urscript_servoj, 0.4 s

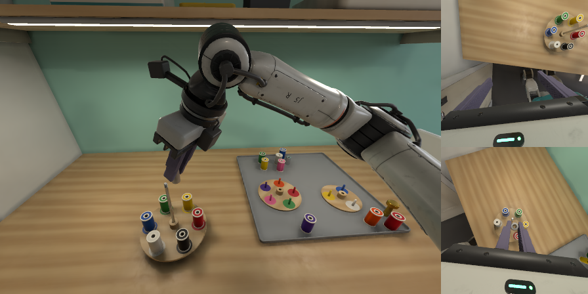R joints 96 30 -66 109 -93 92 38, 470 -34 239, 36 31 -88, 66 -75 0, 19. L joints 146 53 -113 104 -53 105 -131, 370 269 297, 0 0 -100, 0 -100 0, 128. Torso joints 278. Base. Head -20 30. Camera 155 -31 473, 81 -29 -50, -34 -94 0
servoj([1.6799, 0.5298, -1.1472, 1.8987, -1.6294, 1.6043, 0.6560]) # right
rq_move(217) # right
servoj([2.5446, 0.9177, -1.9689, 1.8086, -0.9266, 1.8316, -2.2814]) # left
rq_move(0) # left
set_torso([0.278])
set_base([0.000, 0.000, 0.0000])
set_head([-0.3460, 0.5231])

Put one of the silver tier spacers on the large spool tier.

servoj([1.6845, 0.4584, -1.1704, 1.8168, -1.6589, 1.5904, 0.6418]) # right
rq_move(231) # right
set_base([0.000, 0.000, 0.0003])
set_head([-0.3441, 0.5245])
